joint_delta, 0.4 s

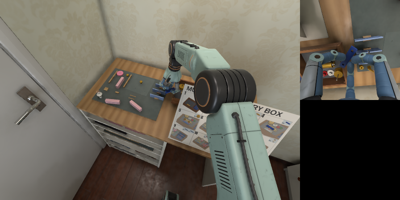R joints -27 55 53 0 70 -25, 552 310 85, -11 1 -99, 61 79 -6, 13, tips 0 -20 134, 9 7 131, -9 7 130. Torso joints 279. Base. Camera 40 236 698, 54 20 -82, 36 -93 0

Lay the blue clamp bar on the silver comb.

R576495508517533814487t500504497i499498499m500497499 B500500500
